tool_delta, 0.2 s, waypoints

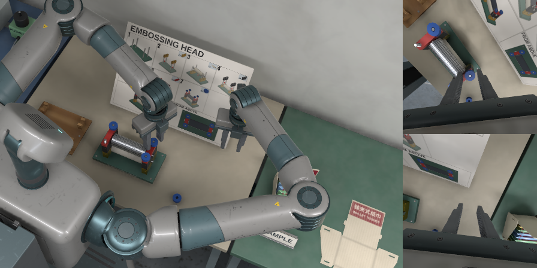R 246 1506 826, 0 100 0, 98 1 -18, 38. L 5 1498 823, 0 100 0, 77 0 64, 38. Base. Camera 1617, 9 86 49, 99 -10 0

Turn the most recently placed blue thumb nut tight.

R500500500 L500500500500500430500 B500500500
